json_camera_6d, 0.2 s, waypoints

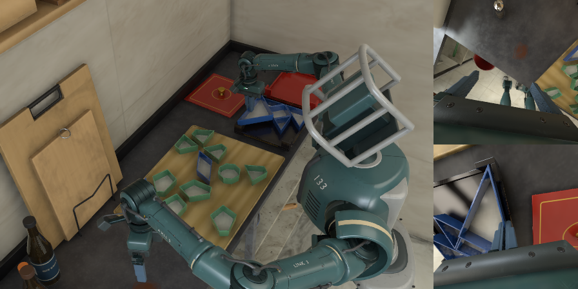R 130 -142 2042, 8 77 63, -87 -26 42, 2. L -166 266 1251, 0 75 66, 12 -66 74, 110. Base. Camera 1301, 0 -75 -66
{"right": {"position": [0.130, -0.142, 2.042], "rotation": [-0.488, 0.585, -0.647, -0.869, -0.256, 0.424], "gripper": 0.002}, "left": {"position": [-0.166, 0.266, 1.251], "rotation": [-0.993, -0.075, 0.088, 0.115, -0.660, 0.742], "gripper": 0.110}, "base": [0.000, 0.000, 0.000]}

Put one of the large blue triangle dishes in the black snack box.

{"right": {"position": [0.130, -0.130, 2.053], "rotation": [-0.488, 0.586, -0.647, -0.869, -0.253, 0.426], "gripper": 0.000}, "left": {"position": [-0.166, 0.266, 1.251], "rotation": [-0.993, -0.075, 0.088, 0.115, -0.661, 0.742], "gripper": 0.110}, "base": [0.000, 0.000, 0.000]}
